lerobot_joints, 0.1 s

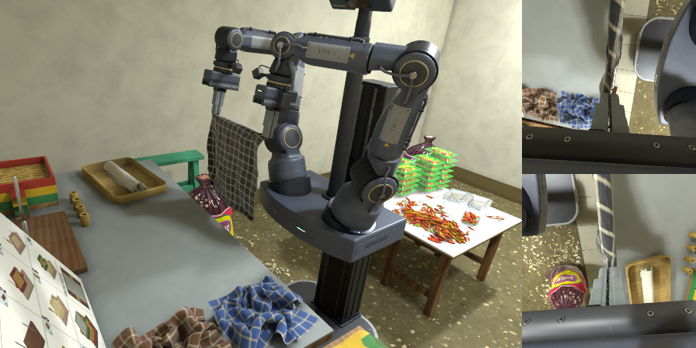R joints 7 -17 15 105 -16 84 -84, 308 -261 1107, 17 1 -98, 98 1 17, 2. L joints -27 11 32 96 -25 87 -28, 307 14 1108, 17 0 -99, -99 -1 -17, 2. Torso joints 445. Base. Camera 904 759 1390, -57 -72 -39, -80 59 7
{"right_j1.pos": 6.6, "right_j2.pos": -17.4, "right_j3.pos": 15.3, "right_j4.pos": 105.2, "right_j5.pos": -16.2, "right_j6.pos": 84.4, "right_j7.pos": -83.5, "right_grip.pos": 2, "left_j1.pos": -27.2, "left_j2.pos": 11.1, "left_j3.pos": 31.7, "left_j4.pos": 96.2, "left_j5.pos": -24.6, "left_j6.pos": 87.3, "left_j7.pos": -28.3, "left_grip.pos": 2, "t1.pos": 445.1, "forward.pos": 0.0, "left.pos": 0.0, "turn_left.pos": 0.0}

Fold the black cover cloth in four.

{"right_j1.pos": 6.6, "right_j2.pos": -17.4, "right_j3.pos": 15.3, "right_j4.pos": 105.2, "right_j5.pos": -16.3, "right_j6.pos": 84.4, "right_j7.pos": -83.5, "right_grip.pos": 0, "left_j1.pos": -27.2, "left_j2.pos": 11.1, "left_j3.pos": 31.7, "left_j4.pos": 96.2, "left_j5.pos": -24.7, "left_j6.pos": 87.3, "left_j7.pos": -28.3, "left_grip.pos": 0, "t1.pos": 445.1, "forward.pos": 0.1, "left.pos": -0.1, "turn_left.pos": 0.0}
